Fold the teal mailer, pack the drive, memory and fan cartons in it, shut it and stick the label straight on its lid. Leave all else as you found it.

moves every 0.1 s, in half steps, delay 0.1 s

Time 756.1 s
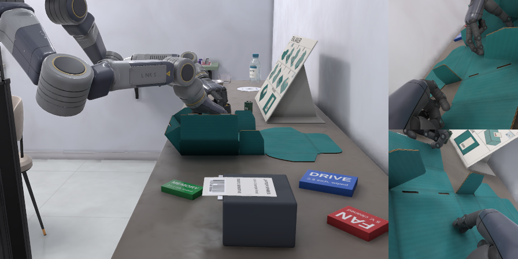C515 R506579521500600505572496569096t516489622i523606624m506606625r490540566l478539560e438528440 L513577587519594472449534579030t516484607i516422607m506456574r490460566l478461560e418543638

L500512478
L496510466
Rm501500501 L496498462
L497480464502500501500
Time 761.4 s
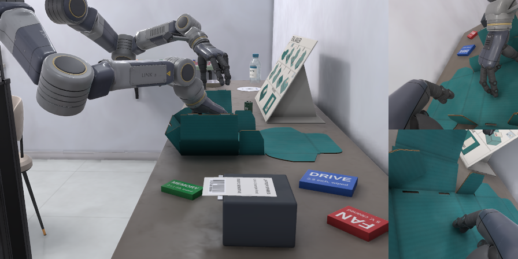C515 R506579521500600505572497569096t516489622i523606624m506606625r490540566l478539560e438528440 L512548569515597478447526581096t515513623i523396625m506394625r490460566l478461560e431527644

hold
hold
hold
hold
hold
hold
Rm501499501
hold
hold
hold
hold
hold
hold
hold
Rm500499501
hold
hold
hold
hold
hold
hold
hold
hold
hold
Rm501499501
hold
hold
hold
hold
hold
hold
hold
hold
hold
hold
Rm500499502
hold
hold
hold
hold
hold
hold
hold
Rm501499501
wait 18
Rm500499501
hold
hold
hold
hold
hold
hold
hold
hold
hold
hold
hold
hold
hold
Rm501499502
hold
hold
hold
hold
hold
hold
hold
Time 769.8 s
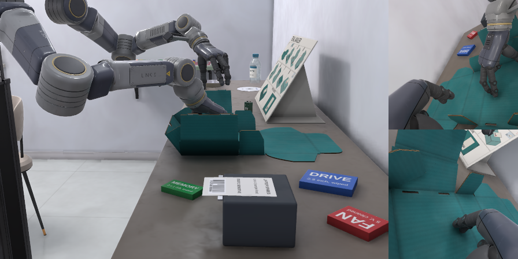C515 R506579521500600505572497569096t516489622i523606624m506606625r490540566l478539560e438528440 L512548569515597478447526581096t515513623i523396625m506394625r490460566l478461560e431527644

hold
Rm501499501
hold
hold
hold
Rm500499501
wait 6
L509496493503504499500t500489502i500506500m500507500
L519486486508508497500t500484502i500512500m500512500
Rm501499501 L525478480510510496500i500512500m500512500
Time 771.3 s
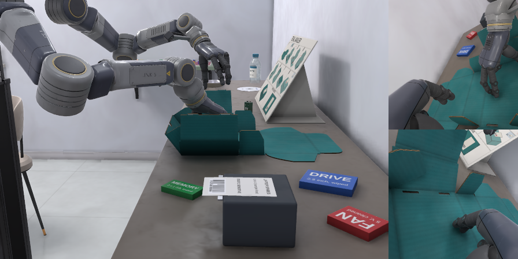C515 R506579521500600505572497569096t516489622i523606624m506606625r490540566l478539560e438528440 L513547568515597480449525582093t515507624i523401626m506398625r490460566l478461560e433527644

L529474475513510494500i500511500m500512500
L534476473516512493500t500494500i500512500m500512500
L535486471518514492500t500500498i500512500m500512500
L535504471516514491500t500499498i500512500m500512500
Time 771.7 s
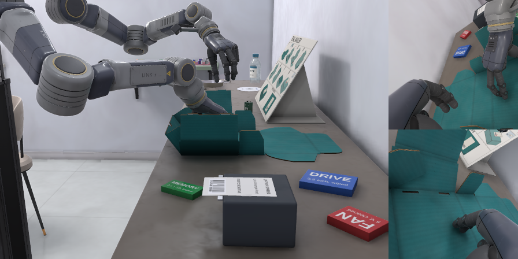C515 R506579521500600505572497569096t516489622i523606624m506606625r490540566l478539560e438528440 L520541563518598489457518589063t515494626i523417625m506415625r490460566l478461560e443519640

L534522473516512493500t500492499i500512500m500512500e542472471
L531534476513510494500t500489500i500505500m500511500
L525540480511510494500t500488500i500505500m500505500
L522546483510508496500t500489500m500504500
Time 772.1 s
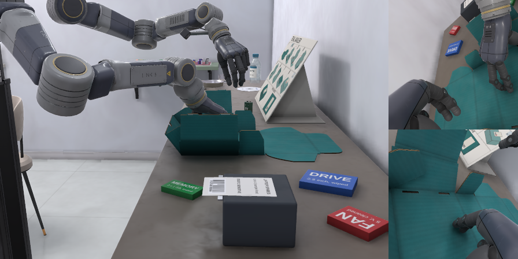C515 R506579521500600505572497569096t516489622i523606624m506606625r490540566l478539560e438528440 L527546558522598498466509594042t515486624i523429625m506429625r490460566l478461560e452514634

L519548484510508496500t500499500i500502500m500501500
L519546484509508495500t500494499i500505499m500505499r500500499l501500499
Rm500499502 L519544484509508495500t500495500i501500500m500501500r500500501l501500500
L516540487508506497500t500492499i500503499m500503499r499500500
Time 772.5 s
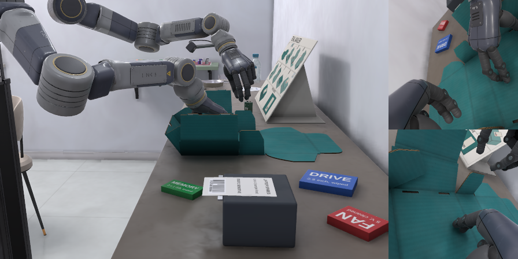C515 R506579521500600505572497569096t516489622i523606624m506606625r490540566l478539560e438528440 L532555555525597504473503596030t515478624i523434625m506433625r490460565l479461559e456516628

L513532490505504498500t500499500i500498500m500498500r500500501
L509522495503502499500t499500500
L506518500t500501501
L506518502e503496497
